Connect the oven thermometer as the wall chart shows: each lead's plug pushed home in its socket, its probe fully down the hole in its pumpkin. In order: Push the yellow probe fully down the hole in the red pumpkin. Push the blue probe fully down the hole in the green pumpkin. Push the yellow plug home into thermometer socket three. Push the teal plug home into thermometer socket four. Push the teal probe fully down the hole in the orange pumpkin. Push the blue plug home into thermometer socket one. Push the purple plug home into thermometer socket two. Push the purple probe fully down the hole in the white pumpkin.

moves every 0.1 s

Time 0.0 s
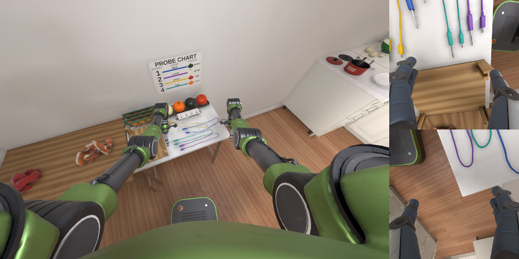C557 R566711382500600500491500600126t500425646i512574647m488574647e559626318 L451711373500600500509500400126t500575645i512426647m488426647e446625308

R500498498t500501500i500499500m500499500 L500499498t500499500i500501500m500501500
R498497503503500501500t500509500i500491500m500491500 L498497502503499499500t500491500i500509500m500509500
R496495511507501502500t500512500i500488500m500488500 L496495510507497498500t500488500i500512500m500512500
R491491522514501504500t500511500i500489500m500489500 L492491520513494495500t500489500i500511500m500511500
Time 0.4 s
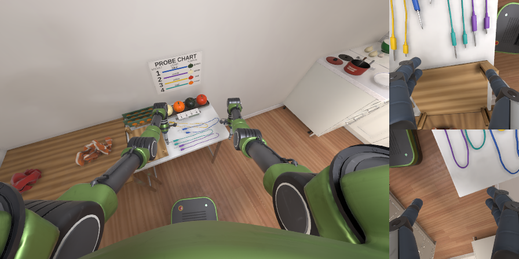C557 R565711385498600505492495600112t500435646i512564647m488564647e559626317 L450710375502600505511505401113t500566646i512436647m488436647e446627307

R486485534521502506500t500510499i500490499m500490499 L488486531520492493500t500489500i500511500m500511500
R480478543528502508500t500511500i500489500m500489500 L482479538526489491500t500489500i500511500m500511500
R474470548532503510500t500511500i500489500m500489500 L478472542531487489500t500489500i500511500m500511500
R469463547534503512500t500512500i500488500m500488500 L474465541533485488500t500489500i500511500m500511500
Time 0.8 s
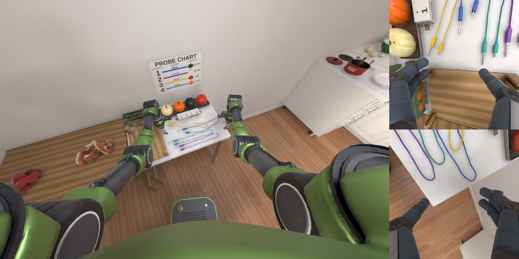C557 R558702402489592538497461592087t500447646i512551647m488551647e558632311 L444702391510592537527534410088t500553646i512448647m488448647e441633301

R466458545534503514500t500511500i500489500m500489500 L471460537533484487500t500489500i500511500m500511500
R463453540534503516500t500511500i500489500m500489500 L469455532533483487500t500489500i500511500m500511500
R460449536533503518500t500511500i500488500m500488500 L467452526533483486500t500489500i500511500m500511500
R457446530532503520500t500512500i500488500m500488500 L466450520532482486500t500489500i500512500m500512500
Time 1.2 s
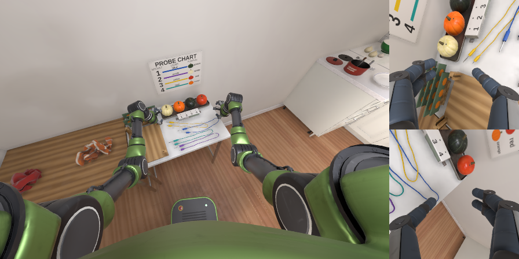C557 R544685418476565572511428569061t500460646i512538647m488538647e556638304 L433686404512567573552558438062t500540646i512461647m488461647e435640290

R454444524530504522500t500512500i500488500m500488500 L464448515531482485500t500488500i500512500m500512500
R453442518529504525500t500512500i500488500m500488500 L462447509530481484500t500488500i500512500m500512500
R454440513527505527500t500509500 L460446504529480483500t500487500i500513500m500513500
R456440507525506528500t500511497i500492498m500492498 L458447498529479483500t500494498i500505499m500505499
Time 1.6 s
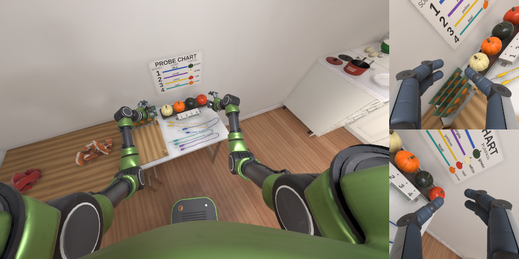C557 R529666425467532589535416543037t500472646i512526647m488526647e554643297 L421668408504539592573562471037t500528646i512473647m488473647e432646279

R459440502523506529500t500504500i500496500m500496500 L457447493528479482500t500482494i500514496m500514496
R463442498520506531500t500509497i500493498m500493498 L455449488527479481500t500496499i500504499m500504499
R468443495518507533500t500518494i500485496m500485496 L454449483526479480500t500487496i500510497m500510497
R473446491515508534500t500504499i500497499m500497499 L453452478525479479500t500504502i500498501m500498501
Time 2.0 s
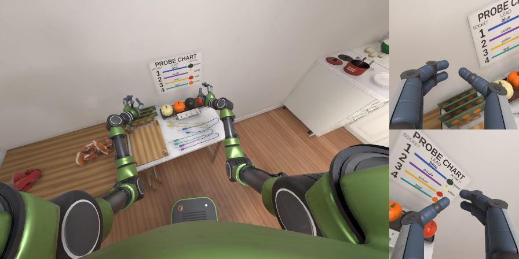C557 R514641426472492596571431515011t500487642i512515644m488515644e551646290 L402646404481505598589542516014t500515642i512483644m488483644e432650269

R477449488513508534500t500509497i500492498m500492498 L452454474524478479500t500505503i500497502m500497502
R483453486510508535500t500489504i500507503m500507503 L451457469524478478500t500508503
R487458484508508535500 L451460465523478477500
R492461481506510535500 L451465461523478476500
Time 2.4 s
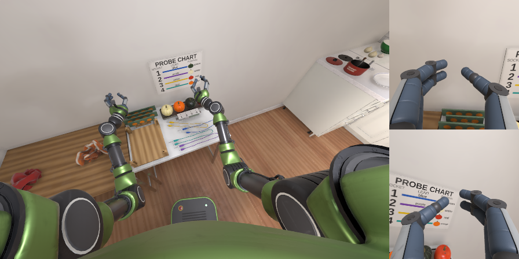C557 R508624421491472596594466500022t500480645i512519646m488519646e548649285 L383630393454487588588507547025t500522645i512480647m488480647e433652261

R495464478506513534500 L452468458522479476500
R499465472507517532500 L451473452521477477500
R502464466508520530500 L450477446519475479500
R505464458509522529500 L450479438517471482500
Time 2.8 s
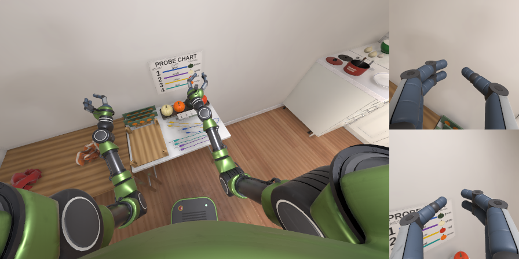C557 R508611411523466591597506478025t500478645i512521647m488521647e544650279 L364621375427485566567470568026t500522645i512479647m488479647e436654254

R508466453509522529500 L452480432515469485500
R510476453505520530500 L457481426514467487500
R510489457501516532500 L462481422514466489500
R507505466496512534500 L469485422515466488500
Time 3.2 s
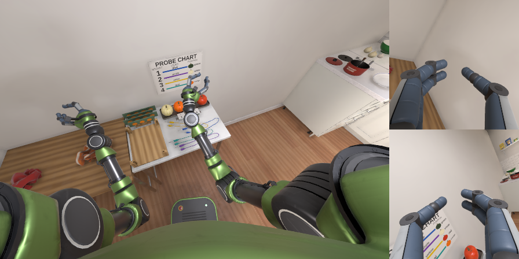C557 R512605396554478581580542458026t500478645i512521647m488521647e540651274 L347615348405491530530448580026t500522645i512479647m488479647e439655248

R503519473492508535500 L476490424516468485500
R498531478488506534500 L483502433518472481500
R493538479484504533500 L489515445519478476500
R487544477481504531500 L496528458520483472500
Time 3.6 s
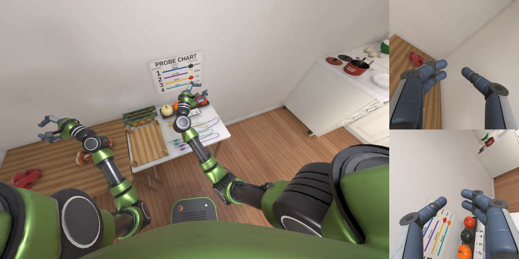C557 R510617387562515577554564444026t500478645i512521647m488521647e537651272 L340618324401514498489429569026t500522645i512479647m488479647e441655246

R483547474479504530500 L501537469519487470500
R478549470477504528500 L508543478518489468500
R474550466474504527500 L513547485516491466500
R470550461472504524500 L520548491514492465500
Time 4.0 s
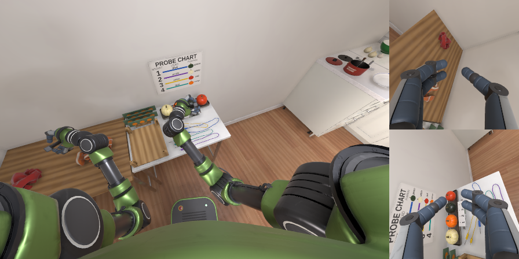C557 R503634378554552566531561427026t500478645i512521647m488521647e533651272 L342632317413548493455427551026t500522645i512479647m488479647e441655246

R468549456470504522500 L526549495512493464500
R468545451468504519500 L533548500510494463500
R468542447467503517500 L540547503508496462500
R472535447468503514500 L542541505505497464500
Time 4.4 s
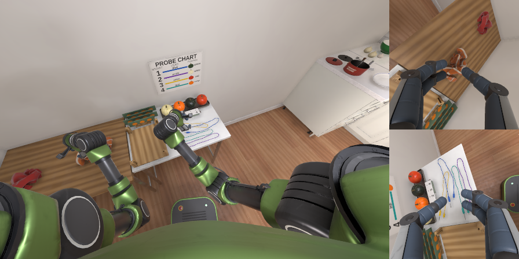C557 R489654358537587533514530406026t500478645i512521647m488521647e529649272 L356654317449586497420453538026t500522645i512479647m488479647e440655247

R477527451471503511500 L541534505503499468500
R484518460476503507500 L535524504501500474500
R489511470482502504500 L527516503501500481500
R494506481489501503500 L517509502500500488500
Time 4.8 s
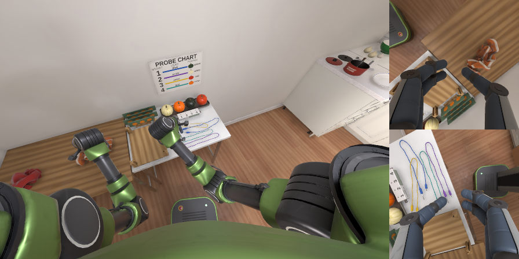C557 R482661344530595506509504400026t500478645i512521647m488521647e526648274 L368663319477597498409479537026t500522645i512479647m488479647e438655250

hold
R501500497498500501500
hold
hold
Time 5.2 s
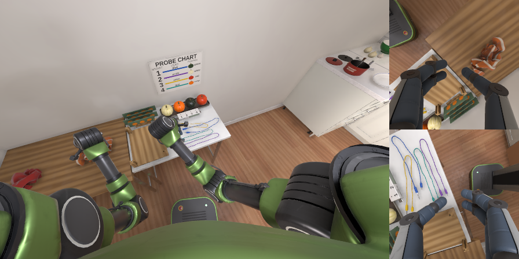C557 R482661343529596503509501400026t500478645i512521647m488521647e526648274 L369664319480598498409482537026t500522645i512479647m488479647e438655251

hold
hold
hold
R503499498 L502498498
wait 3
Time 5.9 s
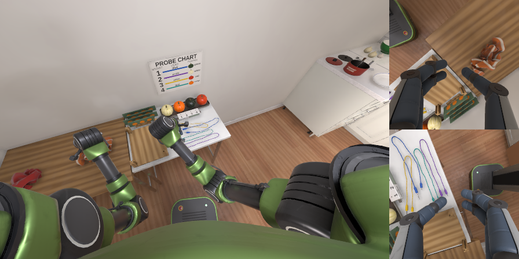C557 R482661343529596503509501400026t500478645i512521647m488521647e526648274 L369663319480598498409482537026t500522645i512479647m488479647e438655250

hold
B502498501
B508494504
B517488509
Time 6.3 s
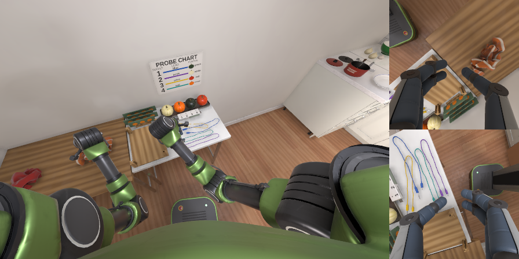C557 R483661343529596504509501400026t500478645i512521647m488521647e527648275 L370663319480598498409482537026t500522645i512479647m488479647e438655252

B526482514
B534476518
B540471520
B546468523
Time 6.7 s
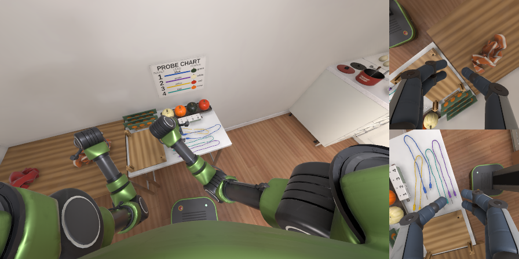C557 R483661343529596504509501400026t500478645i512521647m488521647e527648275 L370663319480598498409482537026t500522645i512479647m488479647e439655252

B550465526
B553463528
B555462529
B556462529
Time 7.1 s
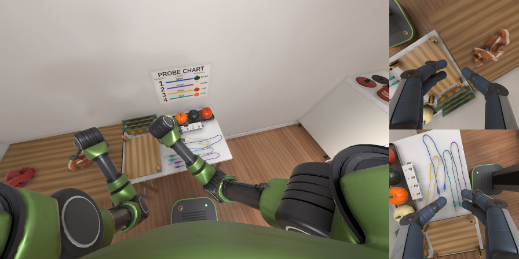C557 R482661343529596503509501400026t500478645i512521647m488521647e526648274 L369663319480598498409482537026t500522645i512479647m488479647e438655251

B554463528
B552464527
B549466526
B544469523
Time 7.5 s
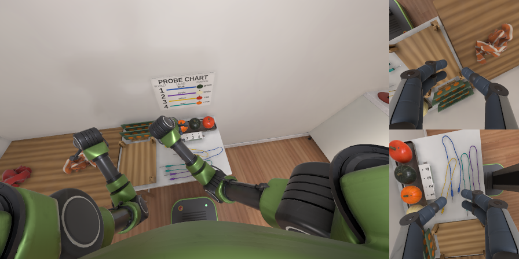C557 R482661342529596503509501400026t500478645i512521647m488521647e524648270 L369663318480598498409482537026t500522645i512479647m488479647e436655248

B537474519
B530478516
B523484512
B515489508
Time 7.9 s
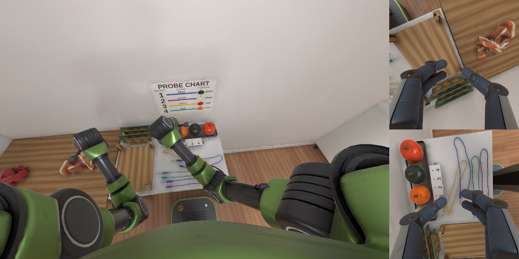C557 R482661342529596503509501400026t500478645i512521647m488521647e525648272 L369663317480598498409482537026t500522645i512479647m488479647e437655249

hold
hold
hold
hold
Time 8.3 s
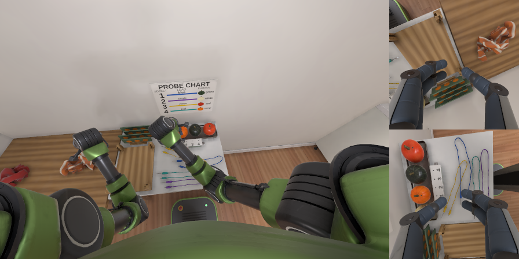C557 R482661342529596504509501400026t500478645i512521647m488521647e527648274 L369663318480598498409482537026t500522645i512479647m488479647e438655251

hold
hold
hold
hold
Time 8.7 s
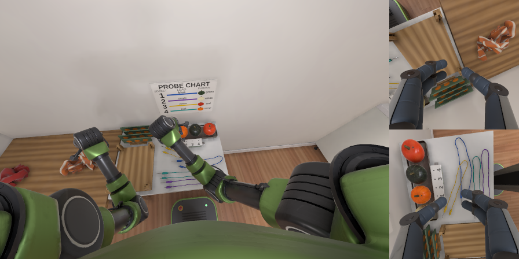C557 R482661343529596503509501400026t500478645i512521647m488521647e526648273 L369663319480598498409482537026t500522645i512479647m488479647e438655250

hold
hold
R501500498 L501500498
R501505499e500505501 L501505499e499506501
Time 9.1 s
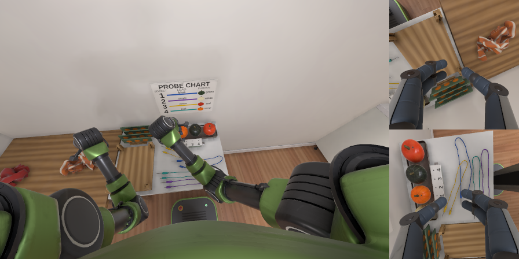C557 R482661343529596504509501400026t500478645i512521647m488521647e526648274 L369663319480598498409482537026t500522645i512479647m488479647e438655251

R502513500e500513501 L502512500e499513501
R502521500e500521501 L502520500e500521501
R502527500e501525500 L501526500e500524500
R501529499e501526499 L501529499e501525499
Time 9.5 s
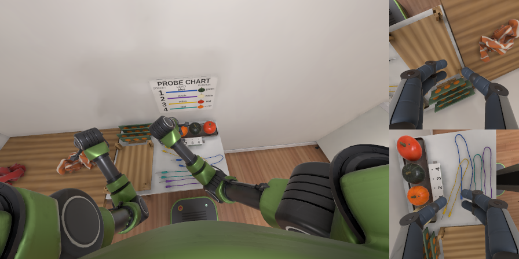C557 R482662343529596503509501400026t500478645i512521647m488521647e526647274 L369664319480598498409482537026t500522645i512479647m488479647e438654250

R501528498e501525499 L501528499e501525499
R501525498e500525500 L501525498e500525500
R501524499e500525501 L501524499e500525501
R501524499e499525501 L501523499e499525501
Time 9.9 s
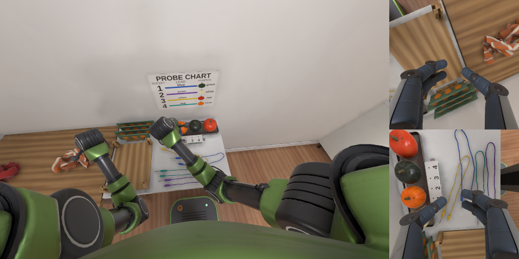C557 R482663343529596503509501400026t500478645i512521647m488521647e527648274 L369665319480598498409482537026t500522645i512479647m488479647e438655250

R501524500e500525501 L501524499e500525501
R501523499e499525501 L501523499e499525501
R501524499e500525501 L502524499e500525501
R501524499e500525500 L502524499e500525501
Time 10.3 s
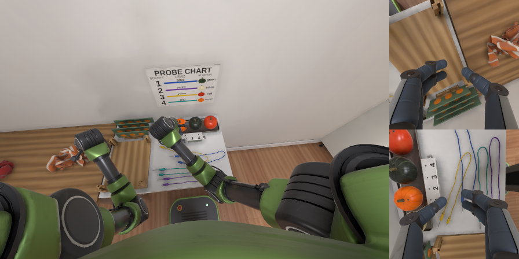C557 R482663343529596503509501400026t500478645i512521647m488521647e527647274 L369665319480598498409482537026t500522645i512479647m488479647e438654250

R502524499e500525501 L501523499e499525501
R502519499e498524502 L501519499e498525503
R501512499e498518502 L501512499e497519504
R501505499
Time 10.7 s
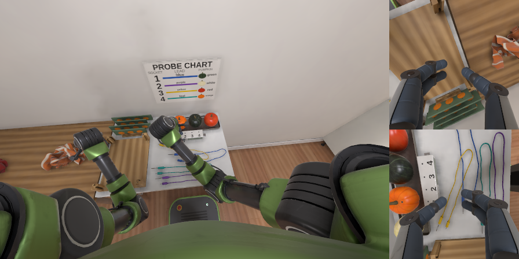C557 R482661343529596503509501400026t500478645i512521647m488521647e526647274 L369663319480598498409482537026t500522645i512479647m488479647e438654250

L501500499
hold
hold
hold
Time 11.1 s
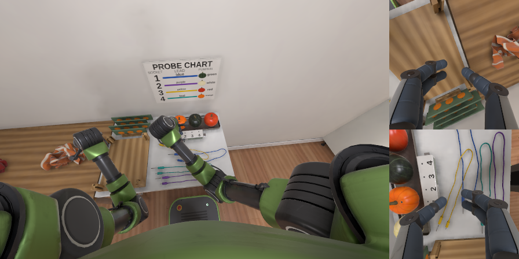C557 R482661343529596503509501400026t500478645i512521647m488521647e526648274 L369663319480598498409482537026t500522645i512479647m488479647e438655251

hold
R493501503502502504500t500501500i500498500m500498500
R485503508504505507500t500506498i500494498m500494498
R472511514505509511500t500502499i500497499m500497499
R463520519505512512500t500507498i500494498m500494498
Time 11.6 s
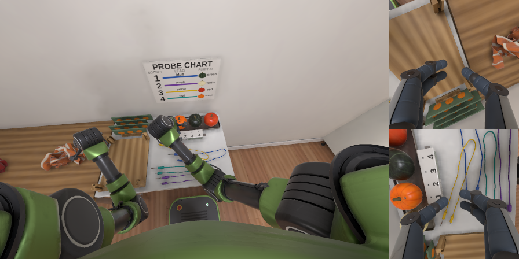C557 R477662346522597506503505400018t500481644i512517646m488517646e525647275 L369663319480598498409482537026t500522645i512479647m488479647e438655251

R457532522503513512500t500498501i500502501m500502501
R455541523501514511500
R456550522499514510500
R460554520499515508500
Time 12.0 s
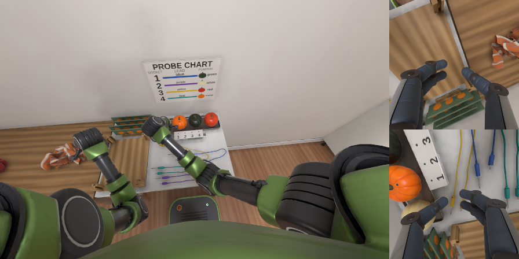C557 R460676354510599504485506401021t500480645i512518646m488518646e517642281 L369663319480598498409482537026t500522645i512479647m488479647e438655251

R469553516499514508500
R478548512500513508500
R488538506500511508500
R495528503501509507500
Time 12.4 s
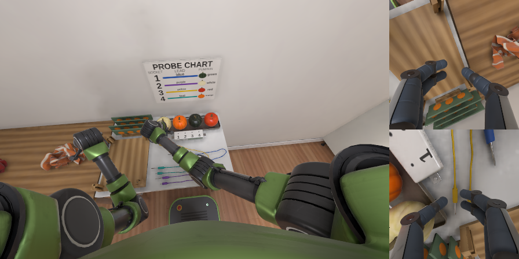C557 R451694359502600502469503405022t500480645i512519647m488519647e511637286 L369663318480598498409482537026t500522645i512479647m488479647e438655250

R499515500502506505500
R501506500
hold
hold
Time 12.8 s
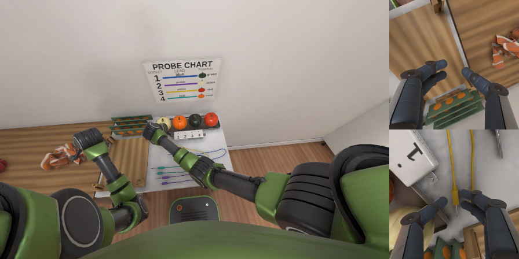C557 R450698360498600504464503407022t500480645i512519647m488519647e511637286 L369663319480598498409482537026t500522645i512479647m488479647e438655250

R501505498
R501510498499500501500
R502515498
R502516499t500503500i500496500m500496500
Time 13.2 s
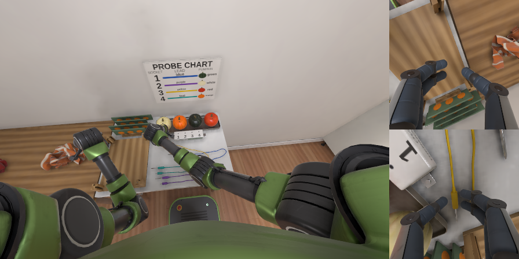C557 R450702359497600503464502407022t500480645i512519647m488519647e512637286 L369663319480598498409482537026t500522645i512479647m488479647e438655250

R501514499t500504500i500495500m500495500
R501509499i500495500m500495500
R501504499t500504501i500495500m500495500
Rt500504500i500496500m500495500
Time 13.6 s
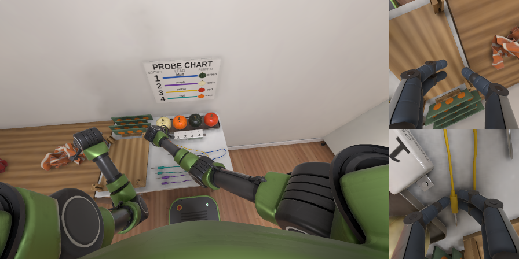C557 R450705359497600503464502407012t500484645i512513646m488513647e511637287 L369663319480598498409482537026t500522645i512479647m488479647e438655251

Rt500504500i500496500m500495500
Rt500501500i500496501m500499500
Ri500499501
Rt500506498i500497499m500495498
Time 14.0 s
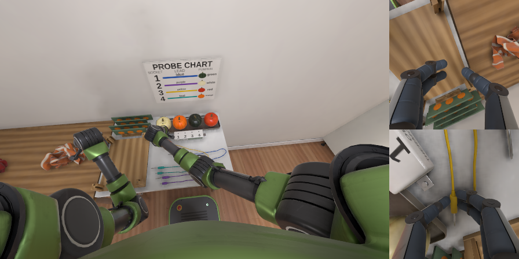C557 R450705360497600503464502407010t500485646i512511647m488512647e511636287 L369663319480598498409482537026t500522645i512479647m488479647e438655251

Rt500513495i500492497m500489496
Rt500518492i500489495m500486494
Rt500516492i500489495
R501502499501500500500i500488495m500486494
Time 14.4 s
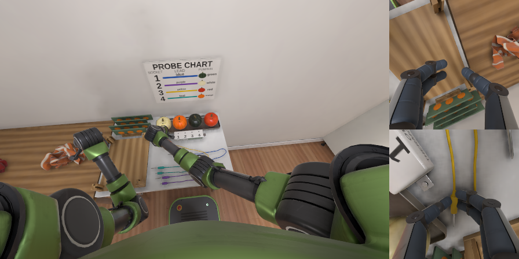C557 R450705359497600503464502407006t500488645i512511646m488511646e511636287 L369663319480598498409482537026t500522645i512479647m488479647e438655251

R502500499502500501500t500515493
R502495499504499503500
R505485499507497505500
R508473500512494507500t500512495i500490496m500488495
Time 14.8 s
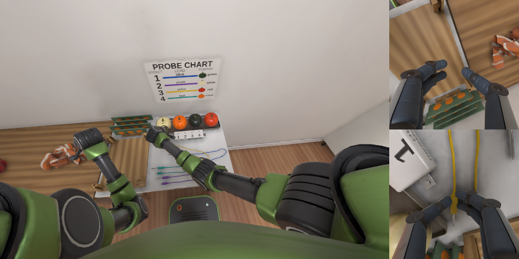C557 R451702359493599509466506406006t500488644i512511646m488511646e514639284 L369663318480598498409482537026t500522645i512479647m488479647e438655250

R518461502517489505500t500509496i500492497m500490496
R529453505521484500500t500510496i500491497m500489496
R540451509524481492500t500512495i500490496m500488495
R547454512525480484500t500514494i500489495m500487494
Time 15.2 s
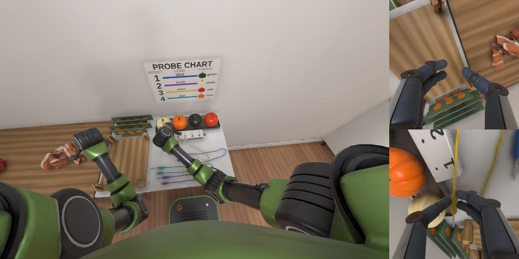C557 R461686363491594532485531406006t500487644i512511646m488511646e527648274 L369663319480598498409482537026t500522645i512479647m488479647e438655251

R551460514524481477500t500515494i500488495m500486494
R552466516523482472500
R553472517521485469500
R552476516519487467500
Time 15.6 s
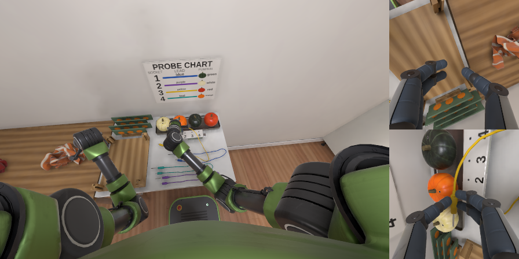C557 R480674369512581557520554418006t500488645i512510646m488511646e538653265 L369663319480598498409482537026t500522645i512479647m488479647e438655251

R551480516517490465500
R551483517515491463500
R550487517513493462500t500512495i500490496m500488495
R550488518511494462500t500514494i500489495m500487494
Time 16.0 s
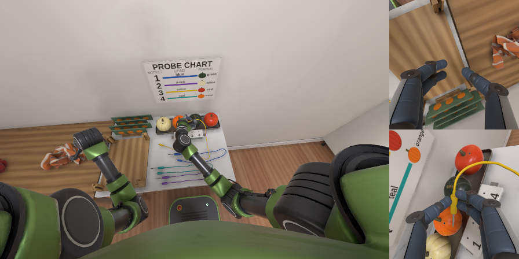C557 R496668375535561571550552430006t500488645i512511646m488511646e545654261 L369663319480598498409482537026t500522645i512479647m488479647e438655251

R549491519510496462500t500512495i500490496m500488495
R549493520508497461500t500510496i500492497m500490496
R550496521506498461500
R550498522505499461500
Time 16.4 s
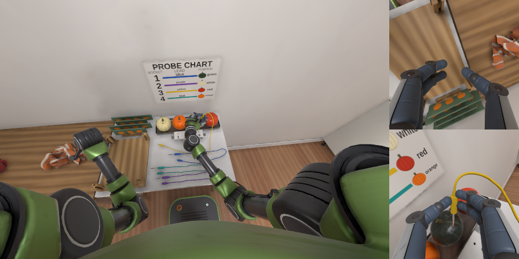C557 R515665382555531578573528437006t500487645i512511646m488511646e548655258 L369663319480598498409482537026t500522645i512479647m488479647e438655251

R547502523503500465500
R541505522501501470500
R531507519499502478500
R521507514498502485500
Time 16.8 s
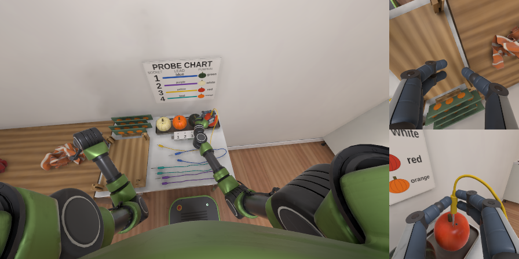C557 R531666391563505577577497437006t500487645i512511646m488511646e549655260 L369663319480598498409482537026t500522645i512479647m488479647e438655251

R512505508499501492500
hold
hold
hold
hold
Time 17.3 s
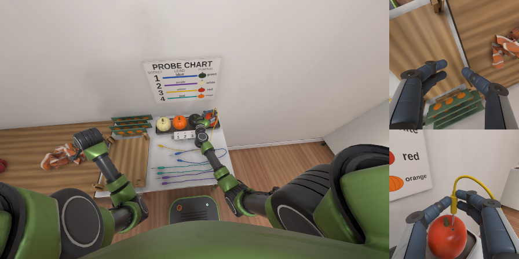C557 R533667393564503577577492436006t500487645i512511646m488511646e549655261 L369663319480598498409482537026t500522645i512479647m488479647e438655251

hold
R500500499
R499502499499500499500
R498504499
R499504499
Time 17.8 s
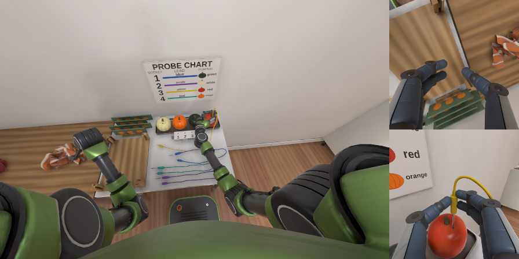C557 R532668393564503577577491436006t500487645i512511646m488511646e549655262 L369663319480598498409482537026t500522645i512479647m488479647e438655251

R501503500
R502502501
R502502501
hold
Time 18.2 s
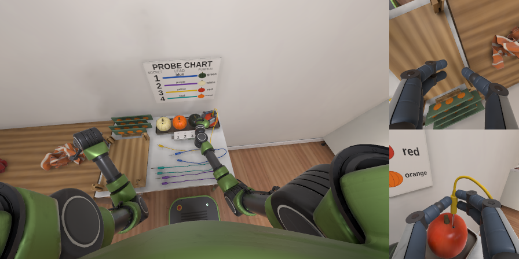C557 R532669393564503577577491436006t500487645i512511646m488511646e548655262 L369663319480598498409482537026t500522645i512479647m488479647e438655251

R502501500
R502501500
R501502500
R501502499
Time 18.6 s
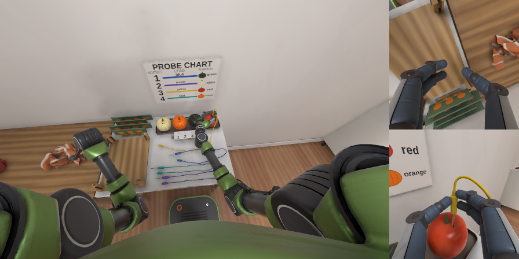C557 R533670393564503577577491436006t500488645i512511646m488511646e548655262 L369663319480598498409482537026t500522645i512479647m488479647e438655251

R500503499
R500504499t500509496i500491496
R500505499
R501506499
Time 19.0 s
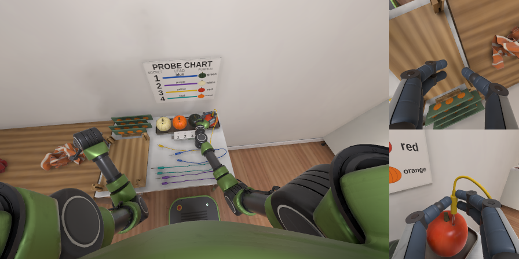C557 R533672393564503577577491436006t500487645i512510646m488511646e548655263 L369663319480598498409482537026t500522645i512479647m488479647e438655251

R501505499
hold
hold
hold
R501503499t500511496i500490496m500489496
